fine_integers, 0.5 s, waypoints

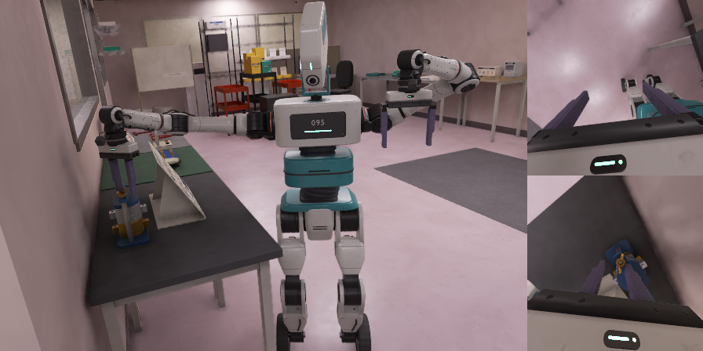R 372 -669 1069, 0 0 -100, -26 -97 0, 47. L 312 276 1173, 0 0 -100, 0 -100 0, 128. Base. Camera 1552 -57 1498, -94 -11 -32, -9 99 -7
37247,-66851,106909,31119,-4140,-18,4699,31229,27560,117328,31415,6,-7,12800,0,0,0

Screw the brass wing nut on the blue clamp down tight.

39584,-63485,107393,30951,-5251,-125,4699,31213,27570,117329,31416,6,-1,12800,-8,-1,-1
